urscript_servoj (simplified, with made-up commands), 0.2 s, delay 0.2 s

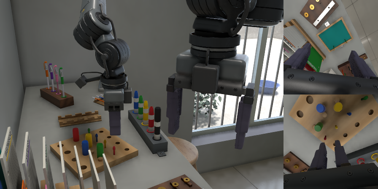R joints 1 46 -44 92 -49 -45 -26, 272 -295 93, 0 0 -100, -87 -49 0, 23. L joints 15 -9 -29 77 -6 -95 36, 463 -12 239, 0 0 -100, 0 100 0, 94. Torso joints 699. Base. Camera 860 63 442, -85 -40 -34, -43 90 1
right: servoj([0.0247, 0.7984, -0.7742, 1.6014, -0.8573, -0.7918, -0.4517])
right: rq_move(193)
left: servoj([0.2679, -0.1617, -0.5054, 1.3434, -0.1013, -1.6553, 0.6295])
left: rq_move(0)
set_torso([0.699])
set_base([0.000, 0.000, 0.0000])

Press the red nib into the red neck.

right: servoj([0.0725, 0.7353, -0.8054, 1.4788, -0.8022, -0.7718, -0.5289])
left: servoj([0.2678, -0.1623, -0.5041, 1.3429, -0.1016, -1.6553, 0.6287])
set_base([0.000, 0.000, 0.0002])
